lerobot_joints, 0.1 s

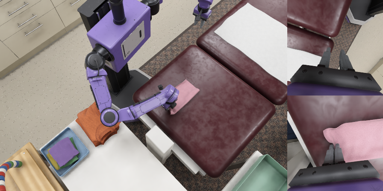R joints 65 40 103 106 -73 -111 110, 462 -118 782, 0 1 -100, 17 99 1, 7. L joints 91 105 102 132 55 123 -105, 328 407 942, 0 0 -100, -100 0 0, 30. Torso joints 672. Base. Camera 654 -547 2024, -26 30 -92, 80 60 -4
{"right_j1.pos": 64.8, "right_j2.pos": 39.8, "right_j3.pos": 102.7, "right_j4.pos": 106.3, "right_j5.pos": -73.2, "right_j6.pos": -110.7, "right_j7.pos": 109.9, "right_grip.pos": 7, "left_j1.pos": 90.5, "left_j2.pos": 105.0, "left_j3.pos": 101.8, "left_j4.pos": 132.0, "left_j5.pos": 55.3, "left_j6.pos": 123.1, "left_j7.pos": -105.2, "left_grip.pos": 32, "t1.pos": 671.5, "forward.pos": 0.0, "left.pos": 0.0, "turn_left.pos": 0.0}

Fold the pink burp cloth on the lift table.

{"right_j1.pos": 65.4, "right_j2.pos": 40.8, "right_j3.pos": 104.0, "right_j4.pos": 107.6, "right_j5.pos": -70.9, "right_j6.pos": -112.9, "right_j7.pos": 110.9, "right_grip.pos": 7, "left_j1.pos": 90.5, "left_j2.pos": 105.1, "left_j3.pos": 101.8, "left_j4.pos": 132.1, "left_j5.pos": 55.3, "left_j6.pos": 123.1, "left_j7.pos": -105.2, "left_grip.pos": 32, "t1.pos": 671.5, "forward.pos": 0.0, "left.pos": 0.0, "turn_left.pos": 0.0}
